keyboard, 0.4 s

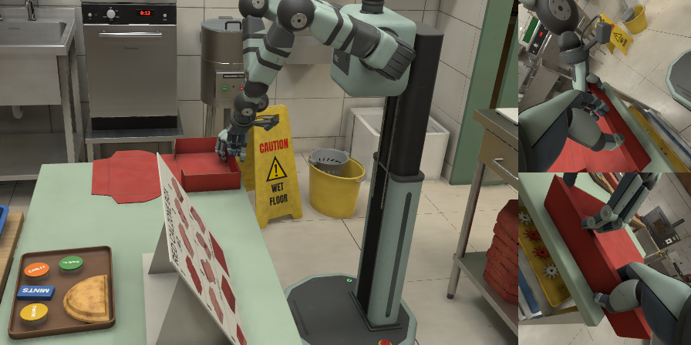R -57 799 1728, -2 100 -1, -88 -2 -47, 4, tips 13 34 103, 17 52 105, 3 49 103, -10 47 102. L -21 736 1614, 0 99 -15, 27 -15 -95, 44, tips 12 -11 104, 18 -67 105, 3 -68 106, -10 -68 102. Base. Camera 1674, 2 44 90, 100 -5 0

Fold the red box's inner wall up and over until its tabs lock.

R> x4 thumb 0 1 -1 index 0 -1 -1 middle 1 -1 -1 L> d1 f13 x1
